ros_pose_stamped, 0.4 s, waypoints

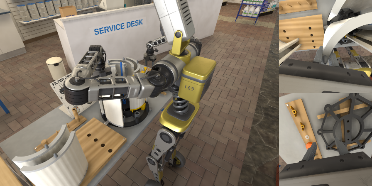R 486 -436 122, 0 0 -100, -100 -1 0, 60. L 369 237 343, 0 0 -100, -33 -94 0, 19. Base. Camera -227 696 887, 46 -62 -63, -81 -59 0
right_pose: {position: {x: 0.4861, y: -0.4364, z: 0.1218}, orientation: {x: 0.709, y: -0.705, z: -0.001, w: 0.001}}
right_gripper: {position: 0.0602}
left_pose: {position: {x: 0.3694, y: 0.2366, z: 0.3434}, orientation: {x: -0.985, y: 0.170, z: 0.002, w: 0.002}}
left_gripper: {position: 0.0188}
base: {forward: 0.0000, left: 0.0000, turn_left: 0.000}

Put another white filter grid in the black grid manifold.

right_pose: {position: {x: 0.4860, y: -0.4365, z: 0.1217}, orientation: {x: 0.709, y: -0.705, z: 0.000, w: 0.002}}
left_pose: {position: {x: 0.4287, y: 0.1808, z: 0.3434}, orientation: {x: -0.965, y: 0.262, z: 0.000, w: -0.001}}
left_gripper: {position: 0.0000}
base: {forward: -0.0001, left: -0.0001, turn_left: 0.000}
